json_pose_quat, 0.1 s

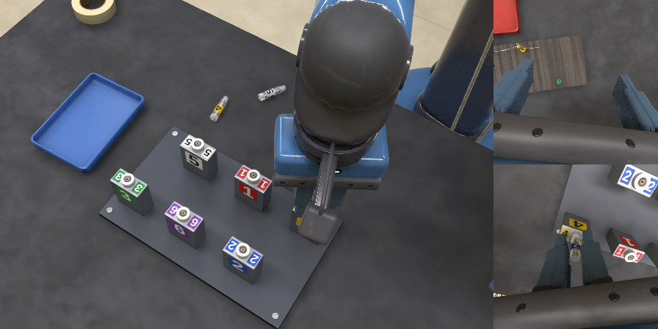R 585 50 86, 0 0 -100, 66 -75 0, 18. L 556 282 139, 51 -3 -86, -12 -99 -4, 94. Camera 823 169 595, -37 -34 -86, -69 73 1
{"right": {"position": [0.585, 0.050, 0.086], "rotation": [0.001, -0.935, -0.354, -0.001], "gripper": 0.018}, "left": {"position": [0.556, 0.282, 0.139], "rotation": [0.003, -0.962, 0.061, -0.267], "gripper": 0.094}}

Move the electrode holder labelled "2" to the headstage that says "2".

{"right": {"position": [0.586, 0.050, 0.087], "rotation": [0.000, -0.934, -0.358, -0.001], "gripper": 0.007}}
